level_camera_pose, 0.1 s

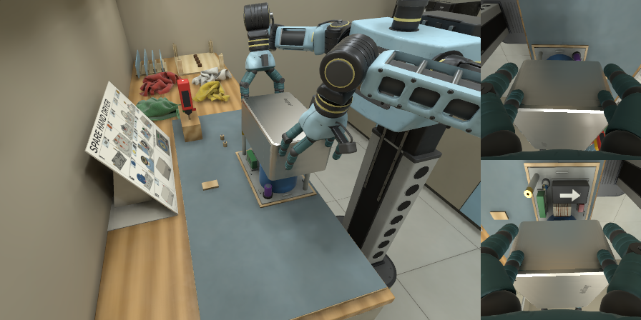R 58 344 752, 8 96 -28, 96 0 27, 96, tips 19 -56 131, 19 56 131, -19 55 131, -19 -57 131. L 142 342 455, -8 96 27, -96 0 -27, 97, tips 18 57 132, 19 -57 131, -19 -57 131, -19 57 131. Base. Camera 1440, -2 62 79, 100 3 0
R515586438508596472596500527096t500500500i500500500m500500500r500500500 L536586364492596527404500473097t500500500i500500500m500500500r500500500 B500500500

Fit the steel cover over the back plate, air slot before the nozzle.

R516585434507596473596501527096m500500501 L537585359492596527404500473097t500499500m500499500 B500500499
